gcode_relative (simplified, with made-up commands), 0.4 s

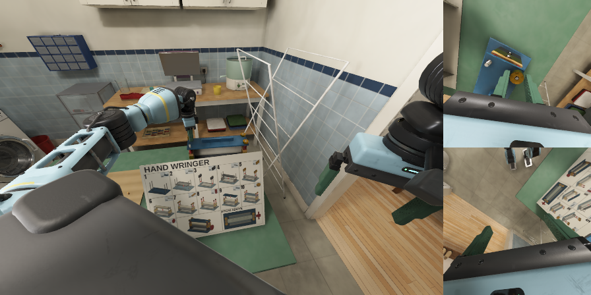R 346 -116 1193, 0 0 -100, 0 100 0, 110. L 581 457 997, -1 1 -100, 68 73 0, 31. Base. Head 27 40. Camera 108 39 1438, 68 35 -64, 45 -89 0

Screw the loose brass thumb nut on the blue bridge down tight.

T2 G91 G1 X0.0 Y0.6 Z0.2 A-0.6 B0.6 C-39.8 S18.9
